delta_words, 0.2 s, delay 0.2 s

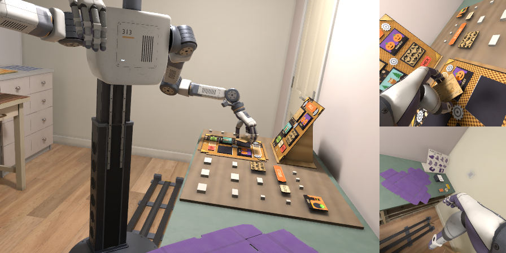R -228 39 805, 0 100 0, 52 0 -86, 96, tips 15 -12 123, 21 106 124, 4 106 125, -13 107 122, -28 104 102. L 314 452 1518, 0 100 -1, -80 0 60, 56, tips 15 -13 124, 24 -84 125, 6 -84 126, -10 -40 64, -21 -39 58. Base. Camera 517, 3 26 96, 99 -10 0

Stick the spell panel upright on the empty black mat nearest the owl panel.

R right 0t500500500 L right 17 down 8 away 83 ccw 25 close 1t500499500i500500500m500500500r500500500l500500500 B500500500
